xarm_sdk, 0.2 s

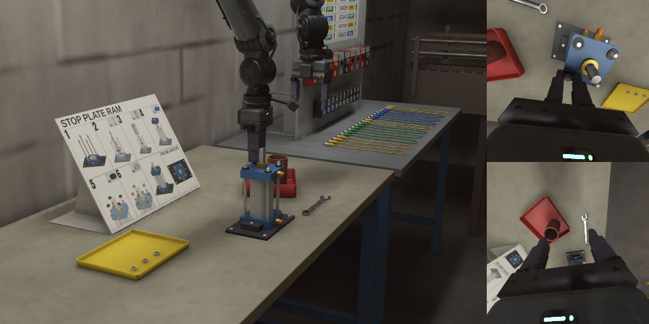R 303 -311 255, 0 0 -100, -100 0 0, 76. L 333 -32 167, 0 0 -100, -7 100 0, 20. Base. Camera -311 1336 564, 43 -86 -26, -89 -45 1
right.set_servo_cartesian([303.5, -311.2, 254.8, -179.9, 0.0, -89.8])
right.set_gripper_position(684)
left.set_servo_cartesian([333.3, -32.3, 166.9, 180.0, 0.2, -175.7])
left.set_gripper_position(183)
base.move(0.0, 0.0, 0.0)

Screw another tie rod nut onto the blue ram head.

right.set_servo_cartesian([303.5, -311.2, 254.5, -179.9, 0.0, -89.8])
left.set_servo_cartesian([333.3, -32.3, 174.9, 180.0, 0.2, -163.7])
base.move(0.0, -0.1, 0.0)
